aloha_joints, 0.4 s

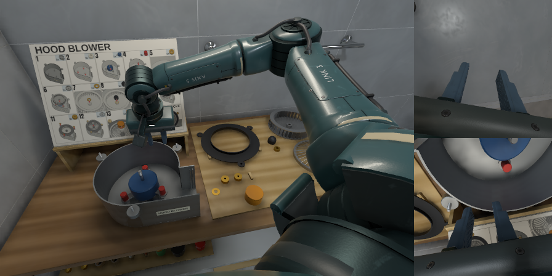R joints 107 42 -112 104 -98 77 92, 510 -208 955, 28 -14 -95, 48 88 1, 29. L joints -11 31 -89 29 -67 16 -150, -144 375 396, -42 -10 -90, -75 59 29, 41. Torso joints 375. Base. Head -40 40. Camera 95 -54 1313, 59 -49 -64, -64 -77 0
[-0.188, 0.533, -1.558, 0.515, -1.161, 0.281, -2.621, 0.37, 1.870, 0.726, -1.949, 1.820, -1.716, 1.338, 1.608, 0.26, 0.375, 0.000, 0.000, 0.000, -0.690, 0.697]

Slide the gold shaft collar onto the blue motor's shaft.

[-0.184, 0.544, -1.576, 0.535, -1.171, 0.273, -2.596, 0.37, 1.935, 1.039, -1.975, 1.935, -1.665, 1.372, 1.391, 0.26, 0.374, 0.000, 0.000, 0.000, -0.689, 0.696]
